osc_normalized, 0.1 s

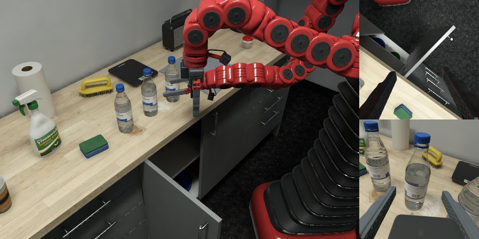R 734 -46 1057, 87 -30 -38, -32 -95 3, 80. L 660 268 1214, 0 0 -100, 0 100 0, 80. Camera 732 1032 1797, -3 -76 -64, -100 4 -1

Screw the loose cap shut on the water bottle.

[-0.002, -0.004, -0.016, -0.002, 0.000, 0.020, -1.00, -0.001, 0.001, 0.000, 0.000, 0.000, 0.000, -1.00]
